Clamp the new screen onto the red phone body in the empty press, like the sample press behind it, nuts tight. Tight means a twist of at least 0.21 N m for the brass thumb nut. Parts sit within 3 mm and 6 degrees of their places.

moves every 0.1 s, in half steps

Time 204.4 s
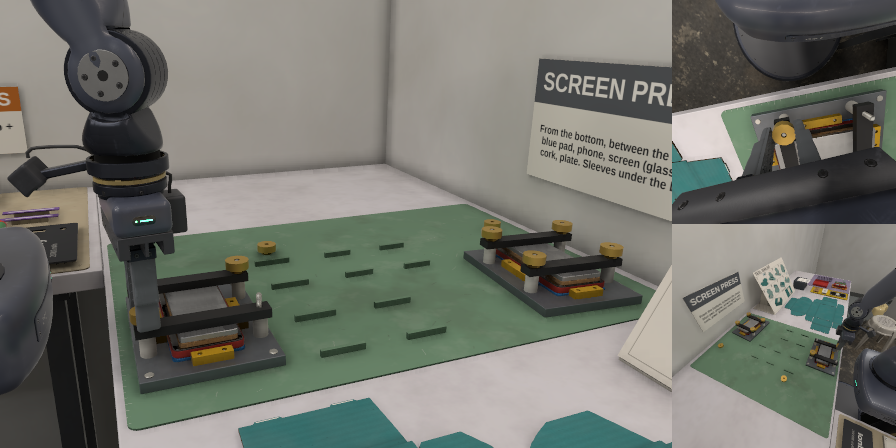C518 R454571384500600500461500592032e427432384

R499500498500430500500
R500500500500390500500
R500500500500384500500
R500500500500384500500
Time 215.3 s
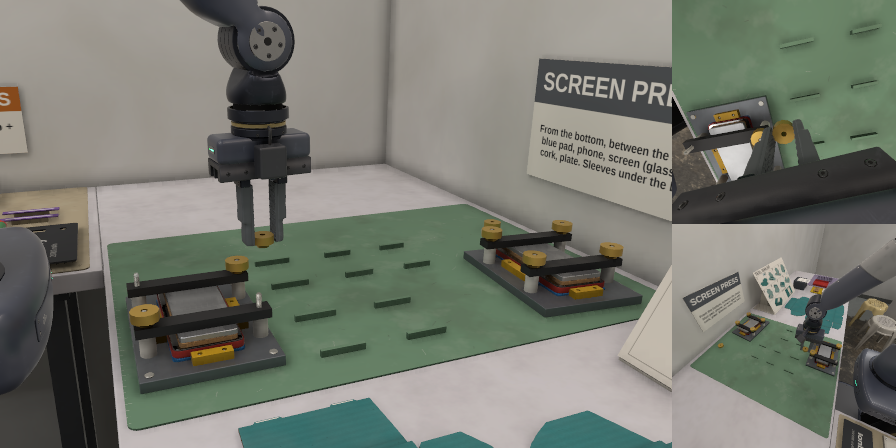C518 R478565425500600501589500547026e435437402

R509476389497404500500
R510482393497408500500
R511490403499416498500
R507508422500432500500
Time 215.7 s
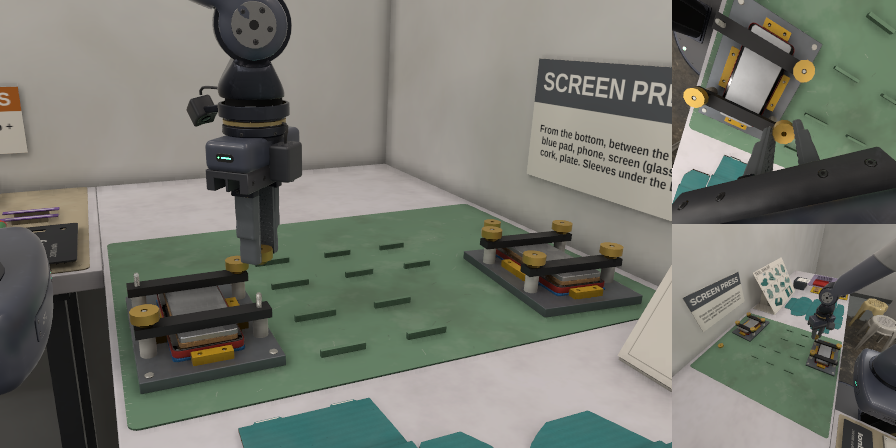C518 R480561400500600501533499595026e431434391

R504526444498452501500
R503522470497474500500
R502508490499490498500
hold
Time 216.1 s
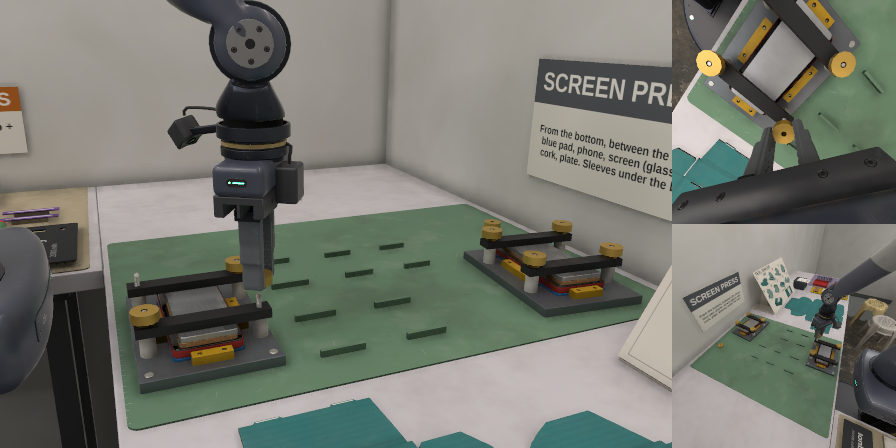C518 R481565395500600500516500599026e435435388

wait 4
R498500501
hold
hold
hold
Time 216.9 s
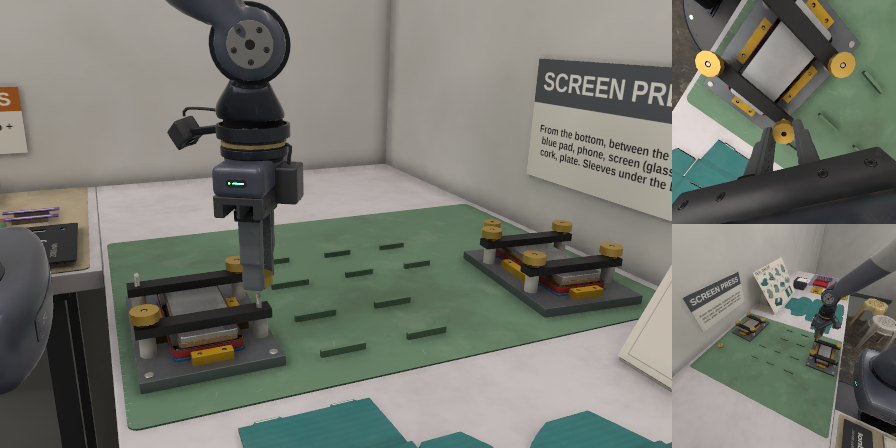C518 R481565395500600500516500599026e435435388

R498502501
R498506501
R497510500
R499512498
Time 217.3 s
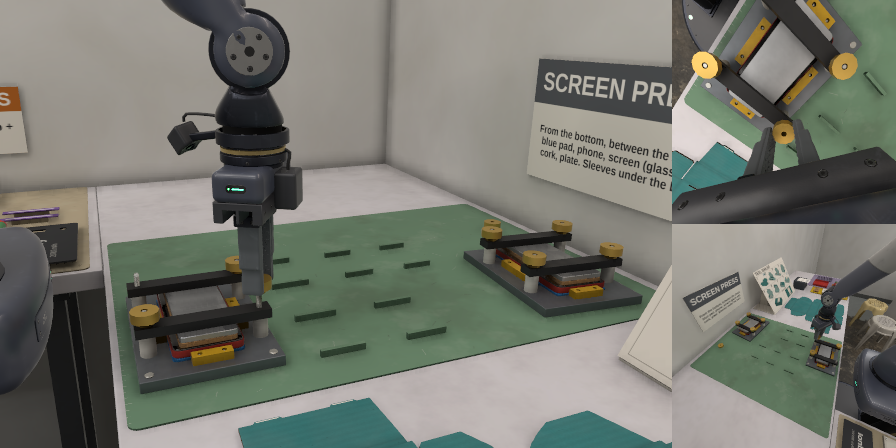C518 R480567395500600500516500599026e436436389

hold
hold
hold
R500508500
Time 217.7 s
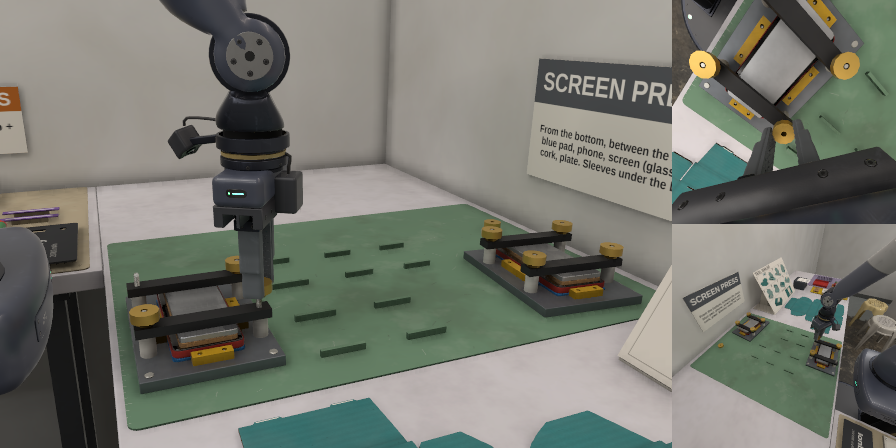C518 R480568395500600500516500599026e437436389

R500516500500508500500
R499512498500550500500
R500502500500592500500
R500502500500612500500
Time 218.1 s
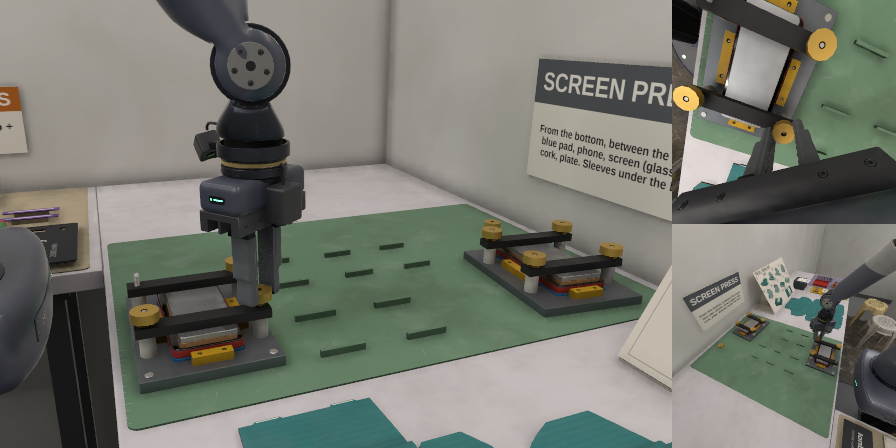C518 R480570395500600500558500581026e439437389

R498502501500616500500
R498502501500618500500
R498502501501618502500
R500502500503618500500
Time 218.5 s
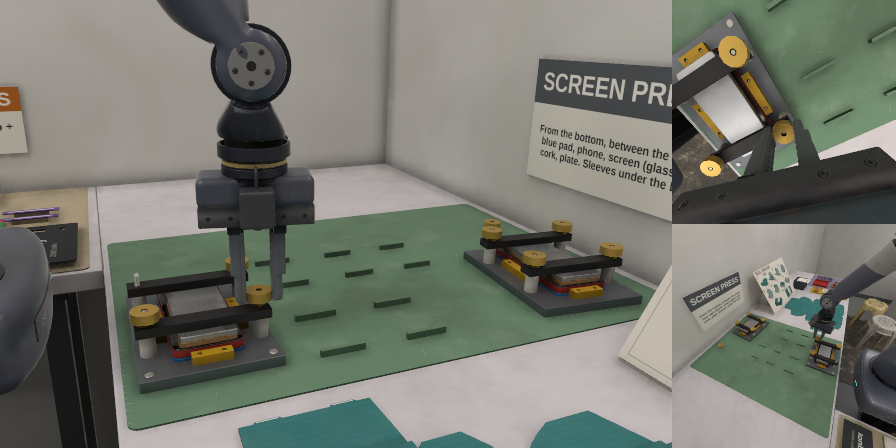C518 R480570395500600500600500507026e439437389

R500502500500616500500
R500502500500616500500
R500502500500616500500
R500502500500616500500
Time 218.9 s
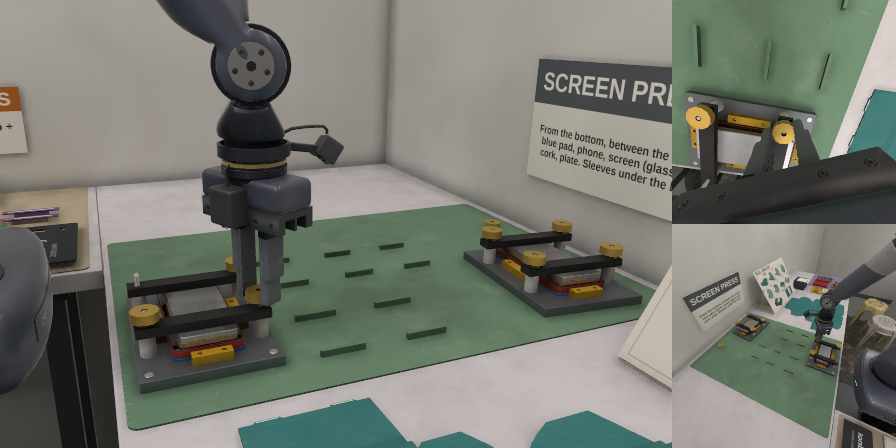C518 R480570395500600500568500427026e439437389

R500502500502618499500
R500502500502616499500
R500502500500616500500
R500502500500618500500
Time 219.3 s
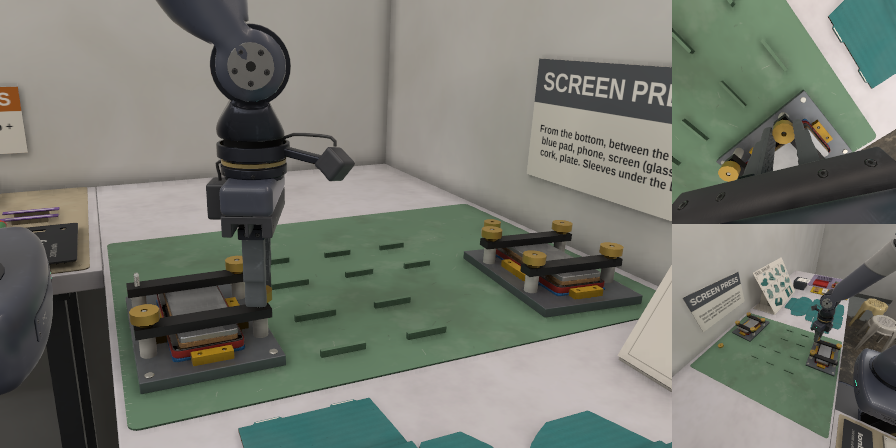C518 R480570395500600500487500401026e439437389

R500502500500616500500
R500502500502616499500
R500502500502616499500
R500502500500616500500
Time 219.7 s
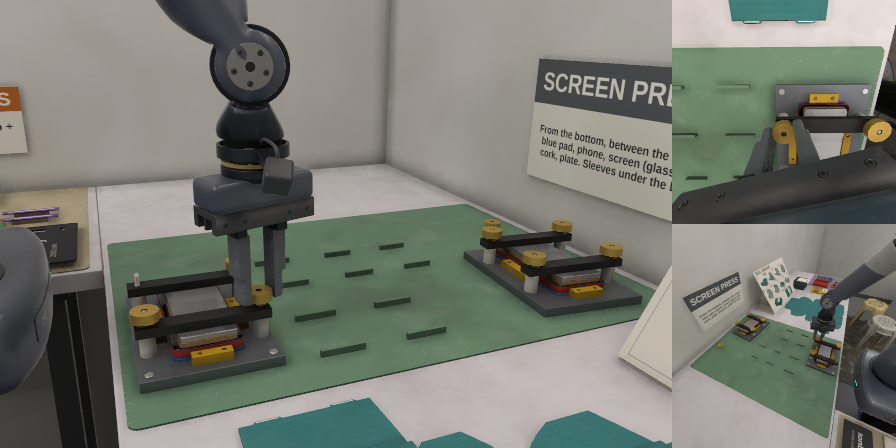C518 R480570395500600500415500447026e439437389

R500502500500618500500
R500502500502616499500
R500502500502614499500
R500502500500614500500
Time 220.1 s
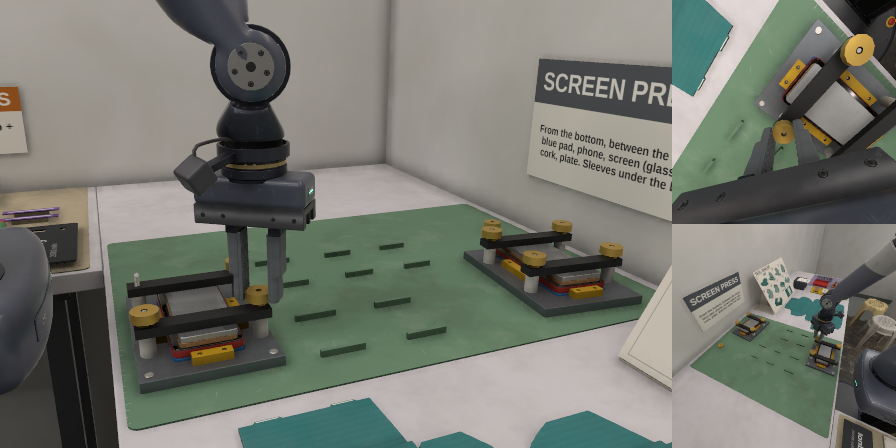C518 R480570395500600500405500531026e439437389

R500502500500616500500
R500502500502616499500
R500502500502600499508
R500502500500516500500
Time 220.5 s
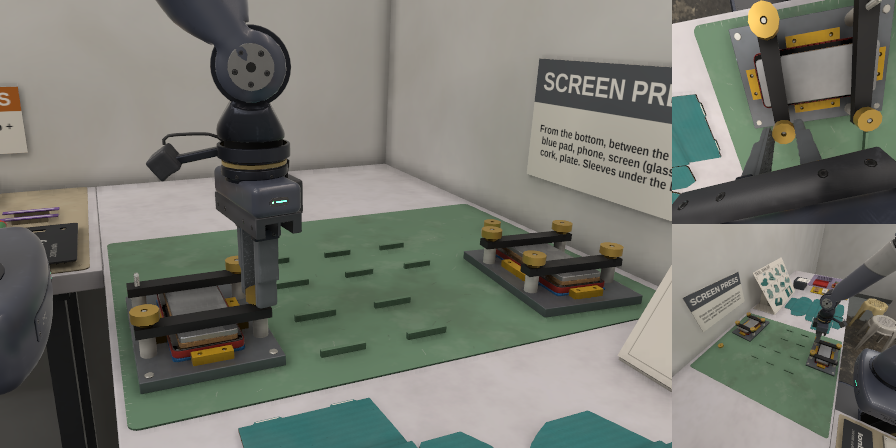C518 R480570395500600500451500587033e440437389

R500502500500430500500
R500500500500392500500
R499498498500386500500
R499498498500384500500
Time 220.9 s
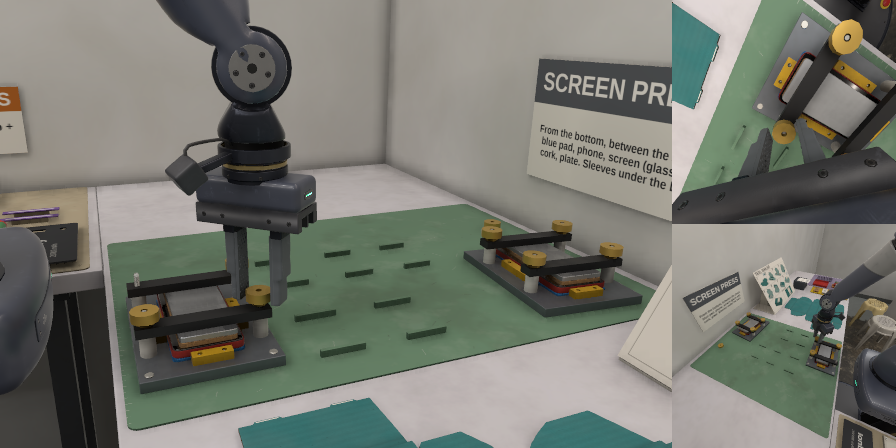C518 R480570395500600500403500524034e440438389

R499500498500386500500
R500500500500384500500
R500500500500382500500
R499500498500382500500
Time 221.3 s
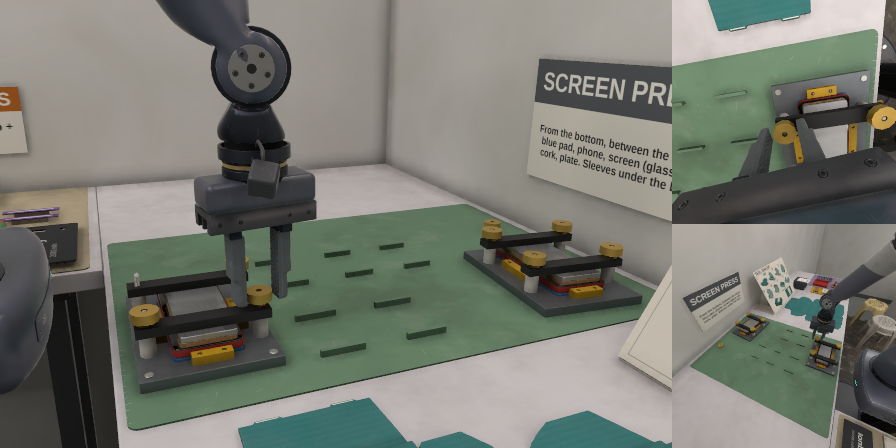C518 R481570395500600500419500441034e440438389

R499500498500382500500
R500498500500384500500
R500498500500384500500
R499500498500384500500
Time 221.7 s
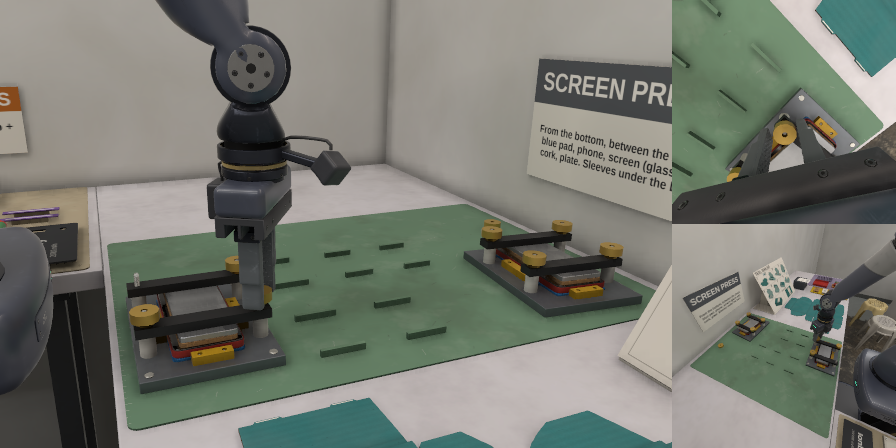C518 R481570395500600500496500400034e440438389

R499500498500386500500
R499500498500384500500
R500498500500384500500
R500500500500384500500
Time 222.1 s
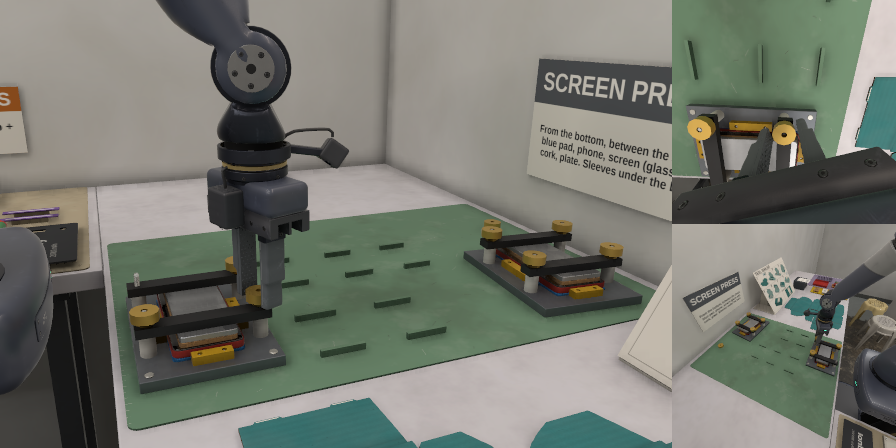C518 R481570395500600501574501433034e440438389

R500500500499386498500
R499500498499382498500
R497498500500384500500
R499498498500382500500
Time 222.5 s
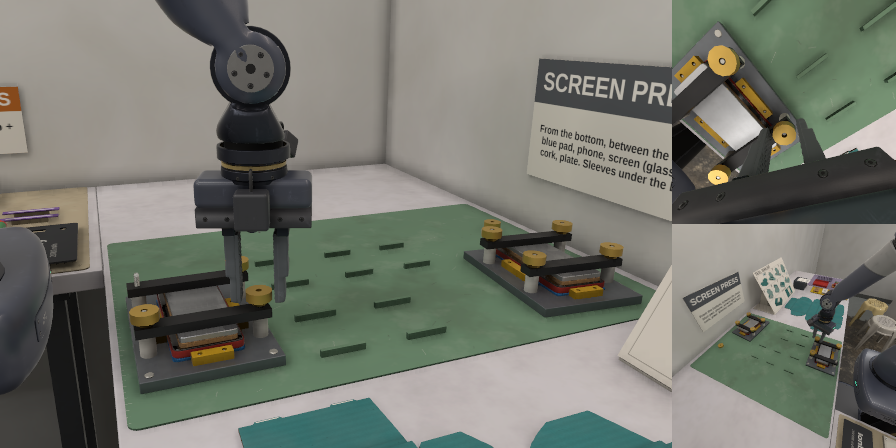C518 R480570395500600500599500515034e440438389

R500500500500384500500
R500500500500384500500
R500500500500382500500
R499500498500384500500
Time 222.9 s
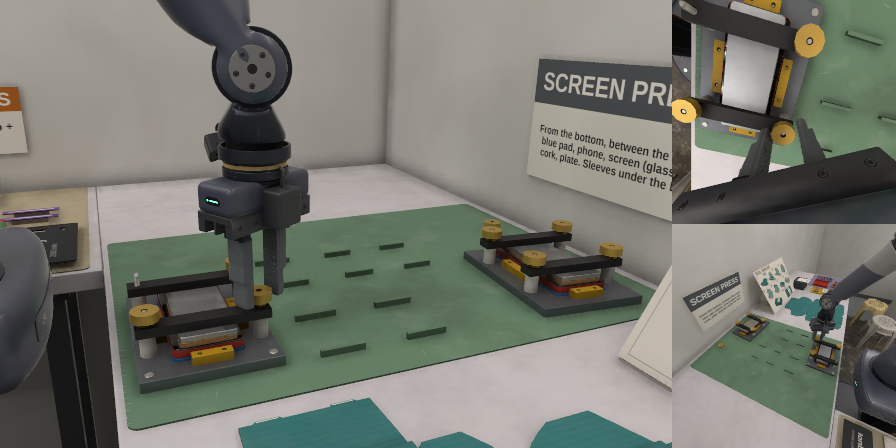C518 R480570395499600500551500586034e440438389

R499500498500402500489
R499498498500482500500
R500498500500570500500
R500498500502608499500
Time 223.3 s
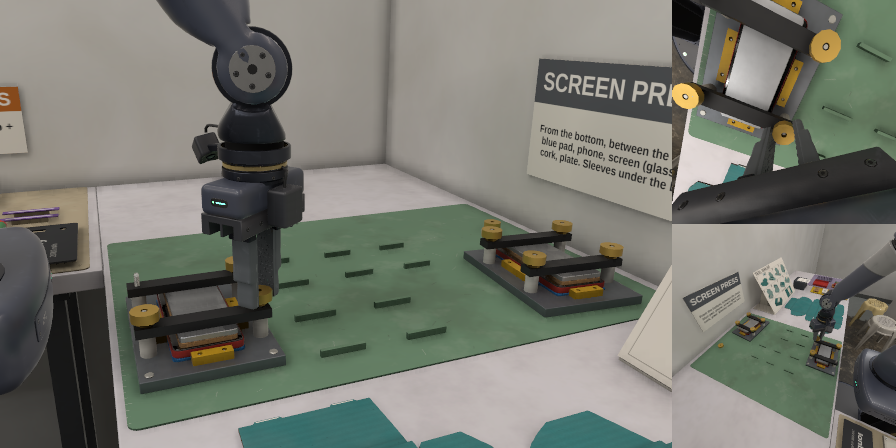C518 R480570395499600500556500583026e440438389

R500498500502616499500
R500500500500616500500
R500500500500616500500
R500500500500618500500
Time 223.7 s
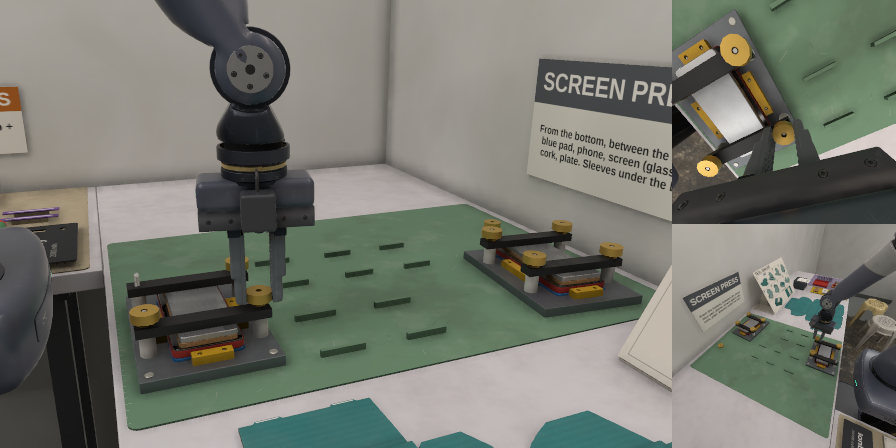C518 R480570395500600500600500509026e440438389

R500500500500618500500
R500500500500618500500
R500500500500616500500
R500500500500616500500
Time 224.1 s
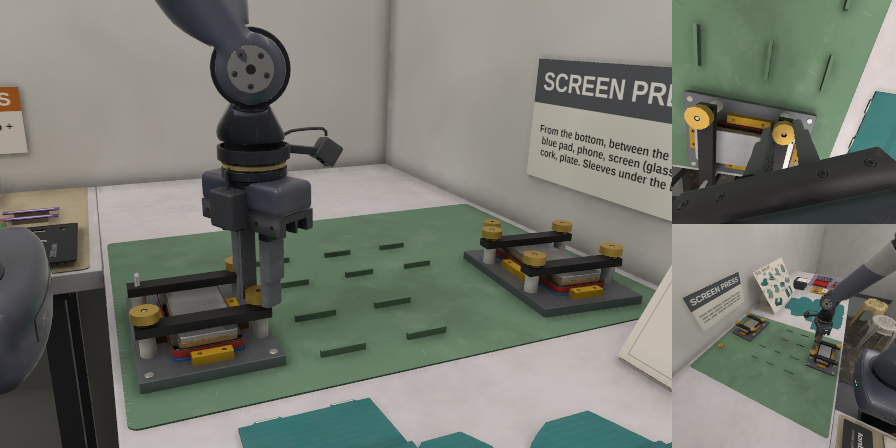C518 R480570395500600500569500428026e440438389

R500500500500616500500
R500500500500616500500
R500500500500618500500
R500500500500616500500
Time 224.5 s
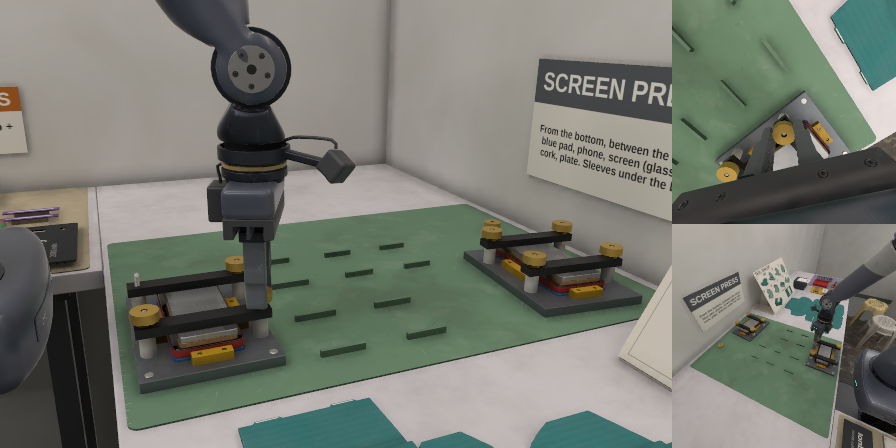C518 R480570395500600500489500401026e440438389

R498500501502618499500
R498500501502616499500
R498500501501618502500
R498500501501616502500
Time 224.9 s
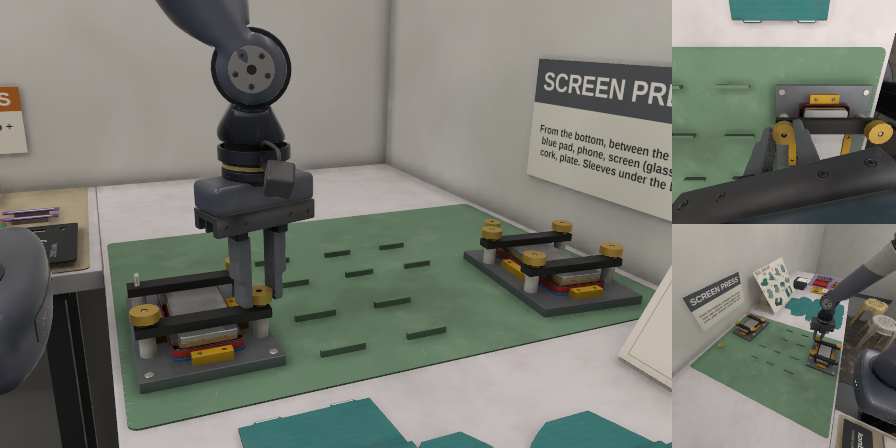C518 R480570395500600500416500446026e440438389

R498500501500618500500
R500500500500616500500
R500500500502616499500
R500500500502614499500
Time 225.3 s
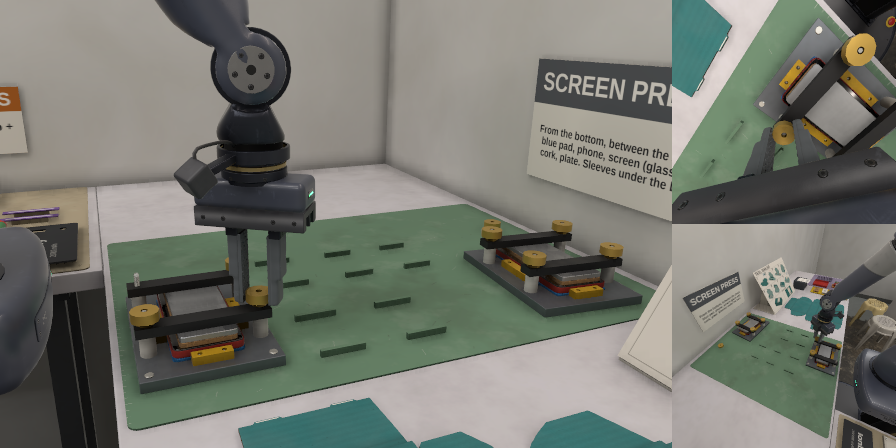C518 R480570395500600500405500532026e440438389

R500500500500616500500
R500500500500616500500
R500500500502608499500
R500500500502564499500
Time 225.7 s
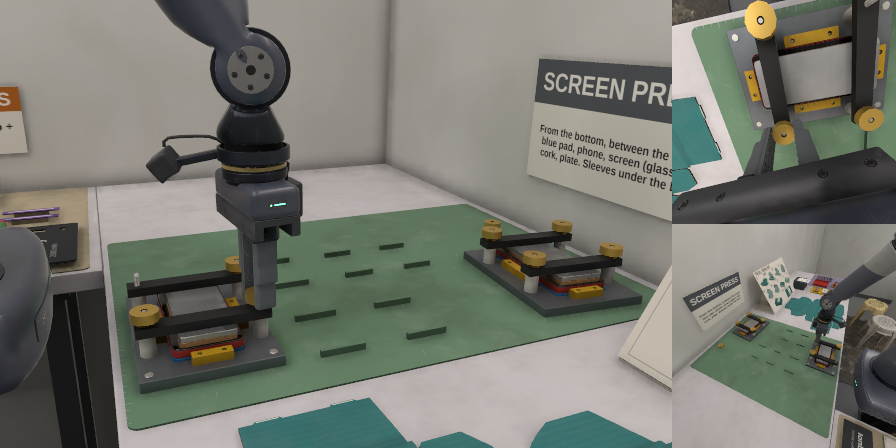C518 R480570395500600500457500590026e440438389

R500500500500524500500
hold
hold
R500500500500450500508
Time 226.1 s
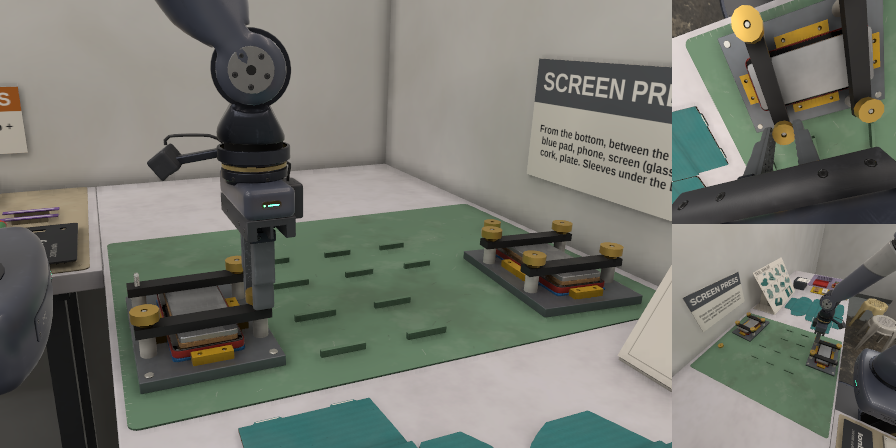C518 R480570395500600500456500590026e440438389

R500500500500400500500
R498500501500386500500
R499498498500382500500
R499498498500384500500
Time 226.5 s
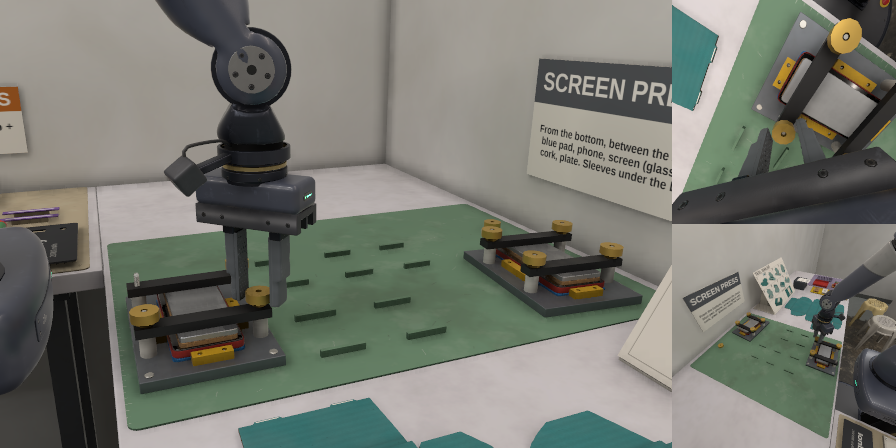C518 R480570395500600500403500525034e440438389

R499500498500382500500
R500500500500384500500
R500500500500384500500
R500500500500386500500
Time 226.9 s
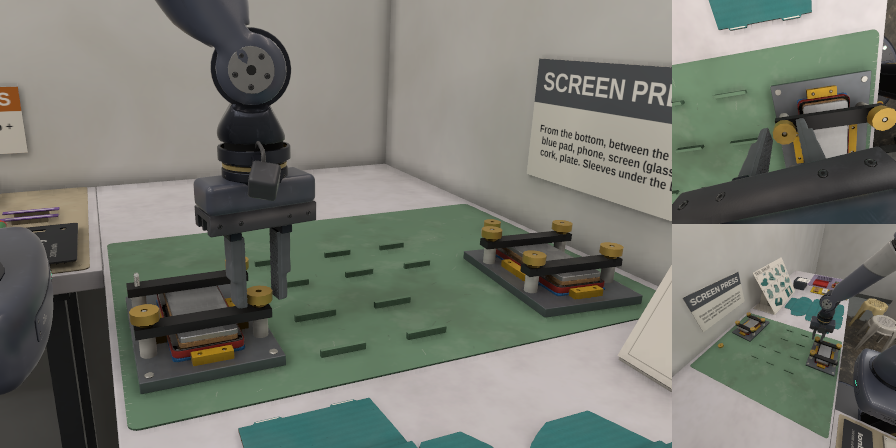C518 R481571395500600500419500441034e440438389

R499500498500384500500
R499498498500382500500
R499498498500384500500
R500500500500386500500
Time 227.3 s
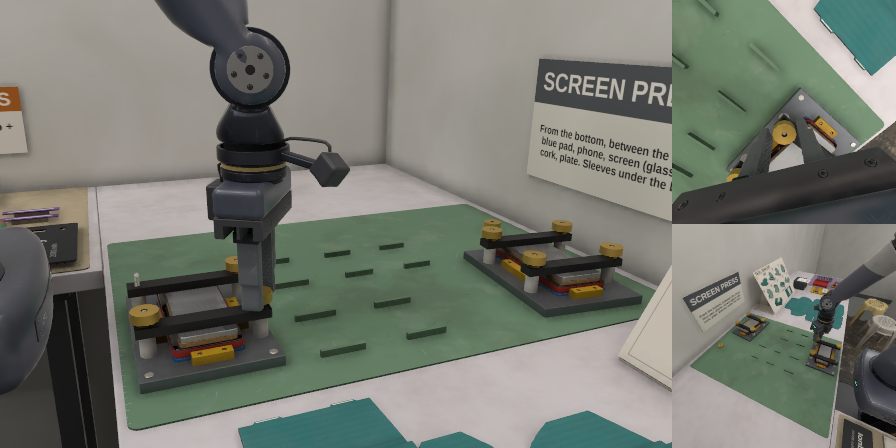C518 R480570395500600500495500400034e440438389

R500500500500382500500
R499500498500384500500
R499500498500384500500
R499500498500382500500
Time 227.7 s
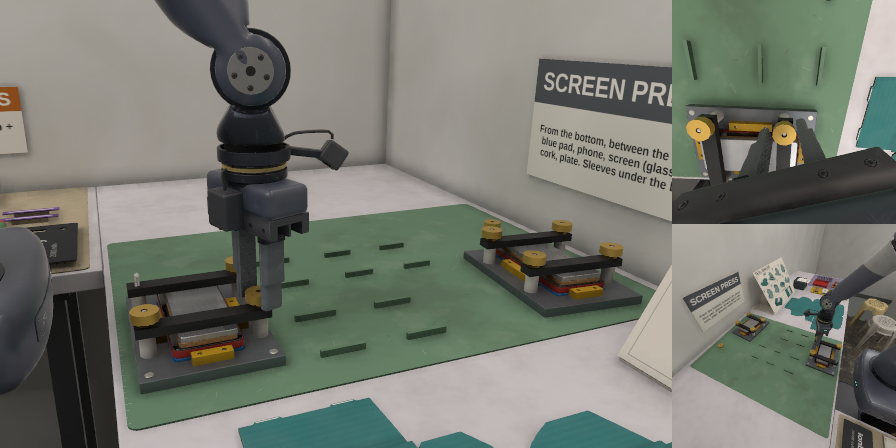C518 R480571395500600501575501433034e440438389

R500498500499384498500
R500498500499386498500
R499500498500384500500
R499500498500384500500
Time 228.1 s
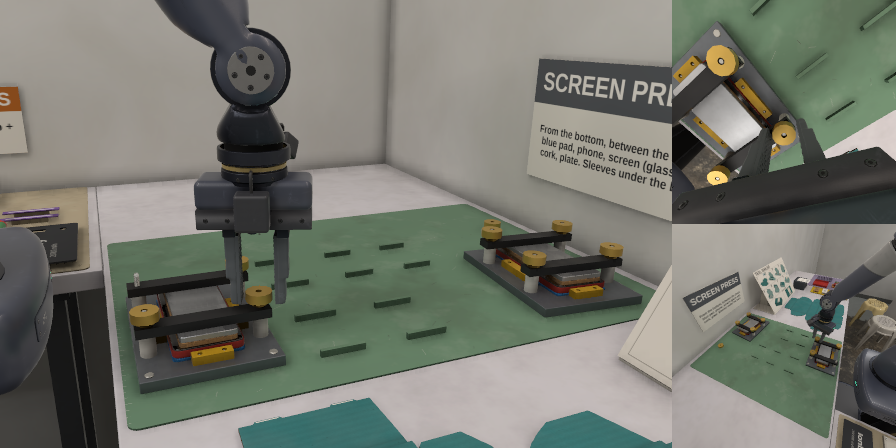C518 R480571395500600500599500515034e440438389

R500500500500382500500
R500498500500384500500
R499498498500386500500
R499500498500382500500
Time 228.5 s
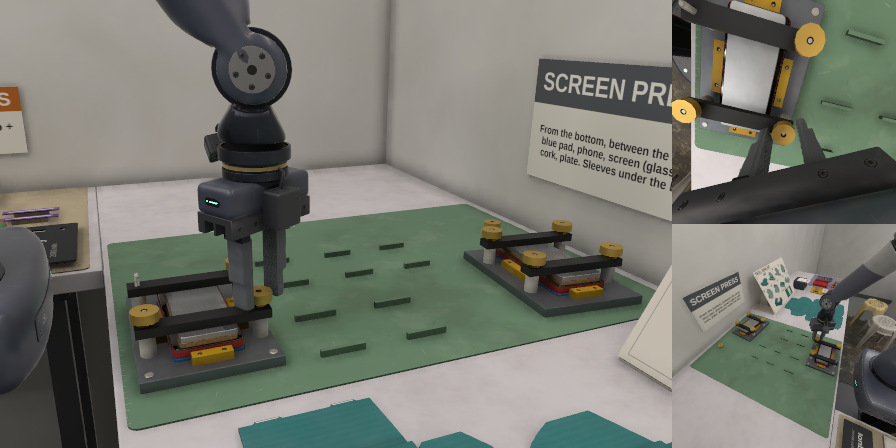C518 R480570395499600500551500586034e440438389

R500500500500400500489
R500500500500480500500
R499500498502570499500
R498500501502612499500
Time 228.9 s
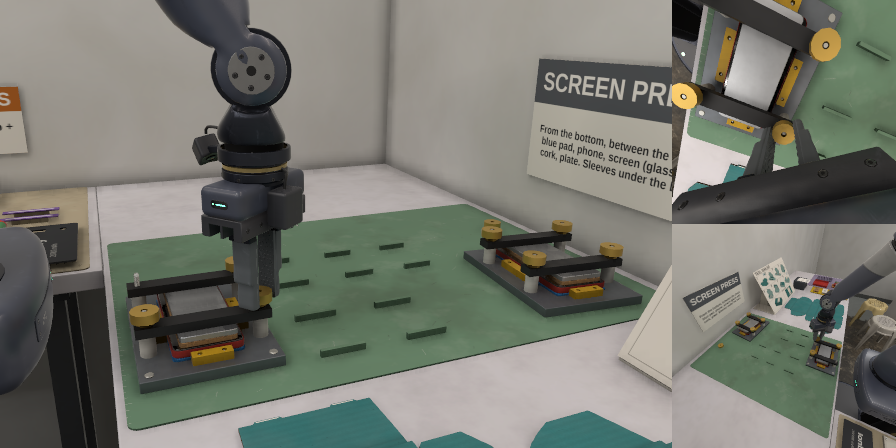C518 R481571395500600500556500583026e440438389

R498500501500616500500
R498500501500616500500
R498500501500616500500
R498500501500618500500
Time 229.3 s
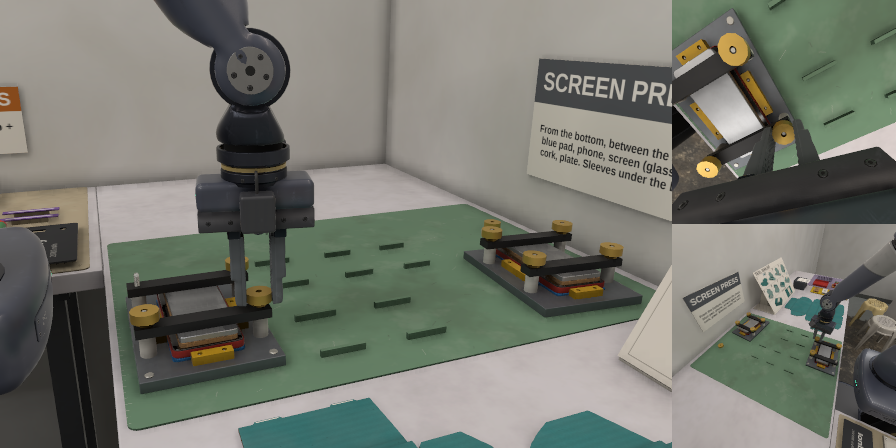C518 R480571395500600500600500509026e440438389

R498500501500616500500
R500500503501618502500
R500500503501614502500
R501500502500618500500
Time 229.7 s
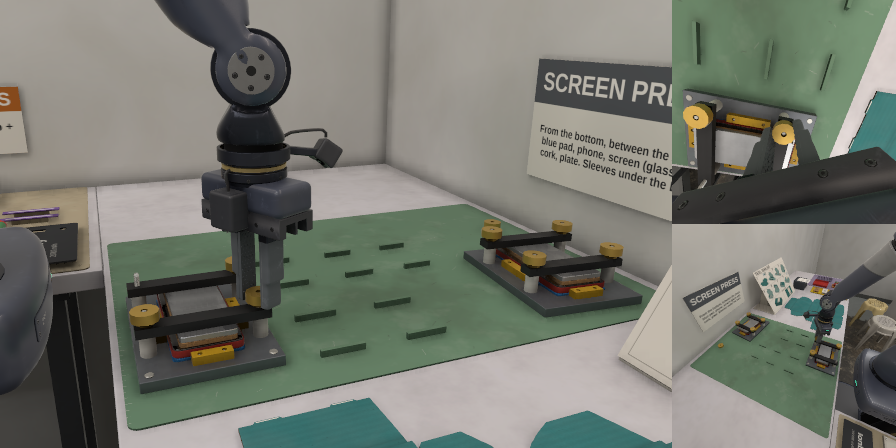C518 R480571395500600500570500429026e440438389

R501500502502618499500
R501500502502618499500
R501500502500616500500
R501500502500616500500
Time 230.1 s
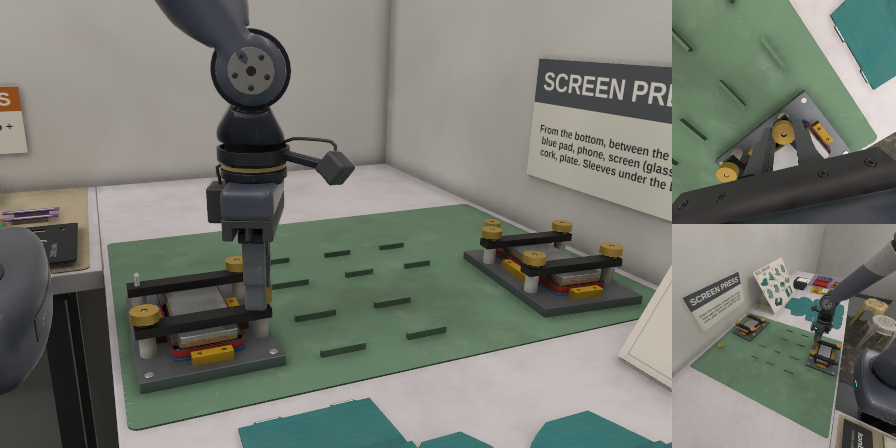C518 R480571395500600500489500401026e440438389

R500500500502616499500
R500500500502618499500
R500500500500616500500
R500500500500618500500
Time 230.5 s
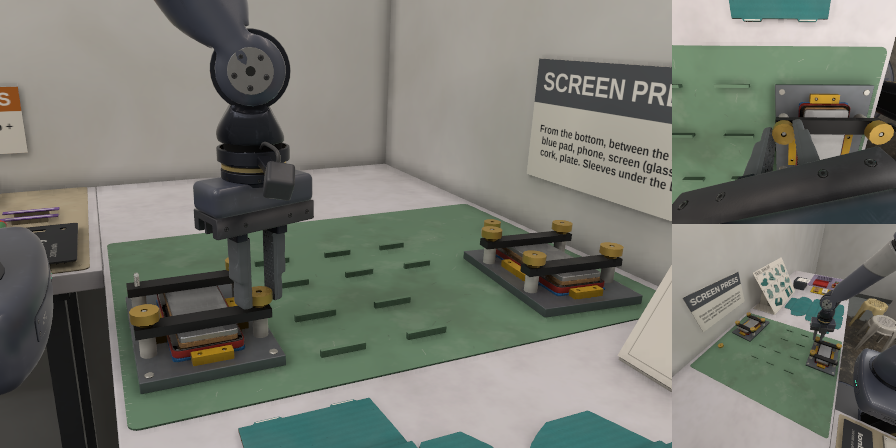C518 R480571395500600500416500446026e440438389

R500500500500618500500
R500500500500616500500
R500500500500618500500
R500500500500616500500
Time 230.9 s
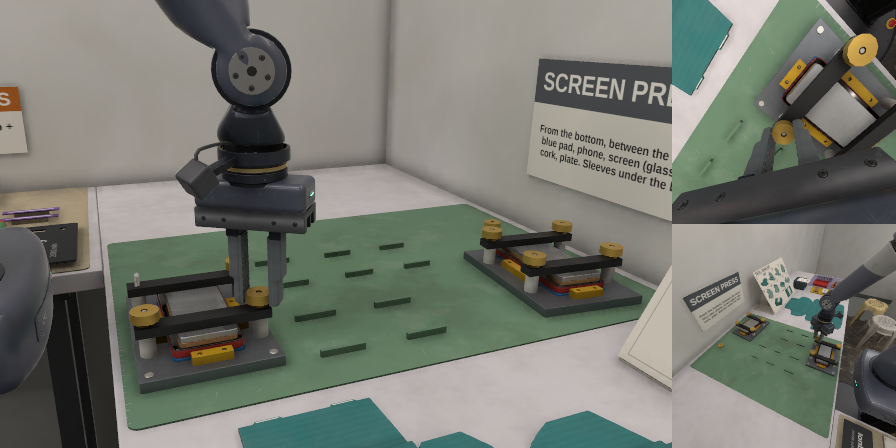C518 R480571395500600500405500531026e440438389

R500500500500618500500
R500500500500616500500
R500500500502602499509
R500500500502518499500
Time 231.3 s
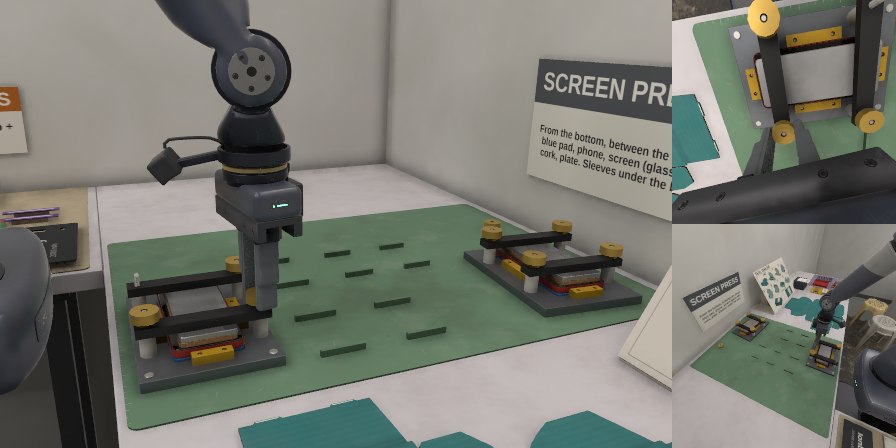C518 R481571395500600500451500587031e440438389

R497500500500432500500
R499500498500390500500
R499498498500382500500
R500498500500386500500
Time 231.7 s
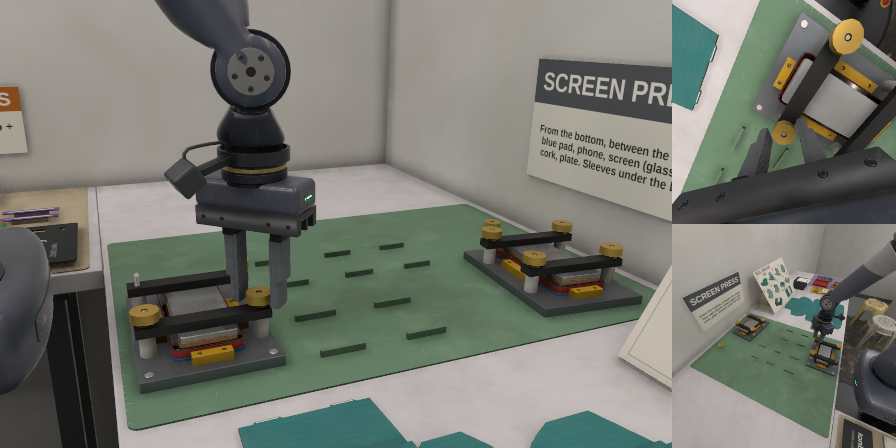C518 R480571395500600500406500535035e440438389

R500500500500384500500
R500500500500382500500
R499500498500384500500
R499500498500382500500
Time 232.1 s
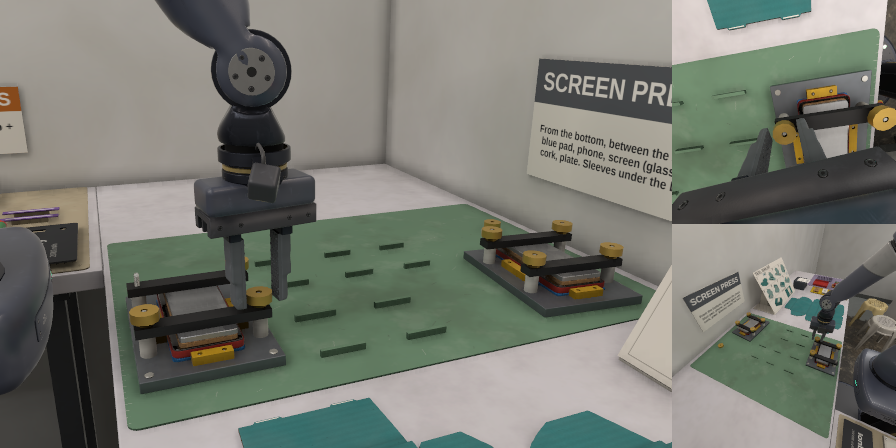C518 R480571395500600500419500441035e440438389

R499500498500384500500
R500498500500384500500
R500498500500386500500
R499500498500384500500
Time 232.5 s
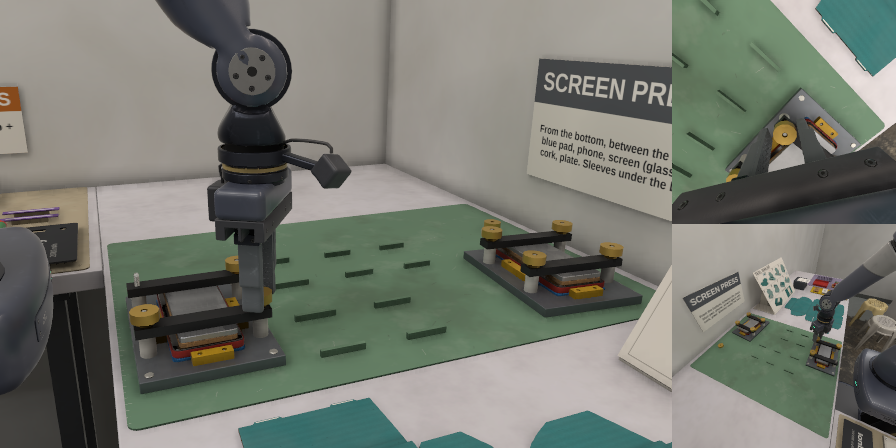C518 R480571395500600500495500400035e440438389

R499500498500384500500
R499500498500384500500
R500498500500386500500
R500498500500384500500
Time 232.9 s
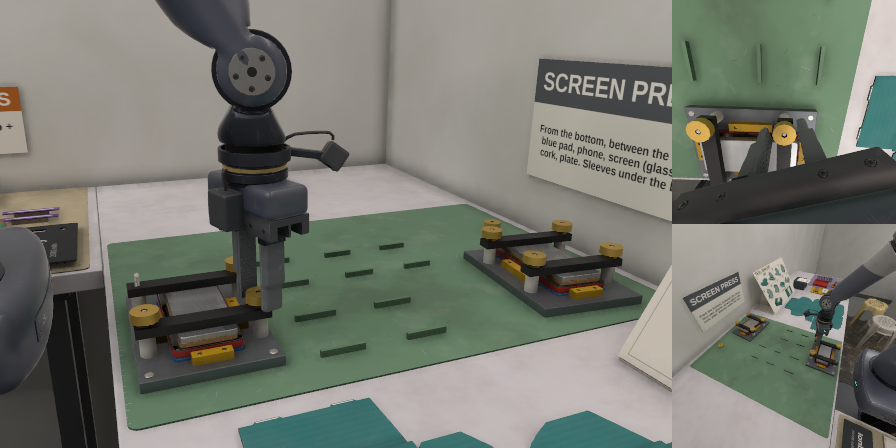C518 R480571395500600500574500432035e440438389

R500500500500382500500
R499500498500382500500
R499500498502384499500
R499498498502384499500
